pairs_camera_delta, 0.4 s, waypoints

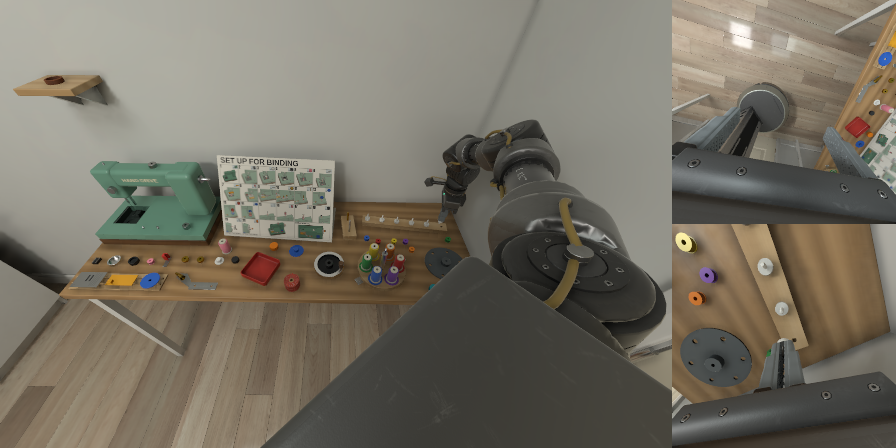R 395 -25 931, 0 68 73, 28 -70 65, 4. L -425 180 194, 0 68 73, -1 -73 68, 110. Base. Camera 747, 0 -68 -73

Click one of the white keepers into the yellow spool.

R: position x=-132 y=+20 z=-73 rotation rx=-0.1 ry=-0.1 rz=+0.0 grip=-4 | L: position x=+0 y=+0 z=+0 rotation rx=+0.1 ry=+0.0 rz=+0.0 | base forward=+0 left=+0 turn_left=+0.0
